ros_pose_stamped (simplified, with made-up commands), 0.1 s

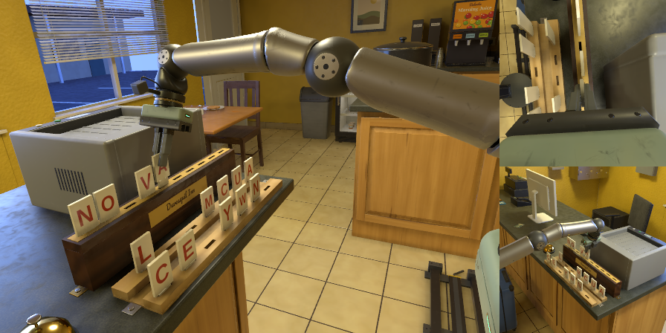R 769 30 162, 4 39 -92, 100 0 5, 5. Base. Camera 253 573 405, 44 -83 -35, -89 -45 -7
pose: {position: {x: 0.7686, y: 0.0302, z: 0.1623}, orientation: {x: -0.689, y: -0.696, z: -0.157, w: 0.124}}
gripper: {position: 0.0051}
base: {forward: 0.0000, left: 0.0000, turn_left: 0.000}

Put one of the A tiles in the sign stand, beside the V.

pose: {position: {x: 0.7687, y: 0.0302, z: 0.1570}, orientation: {x: -0.689, y: -0.696, z: -0.158, w: 0.124}}
gripper: {position: 0.0000}
base: {forward: 0.0000, left: -0.0001, turn_left: 0.000}
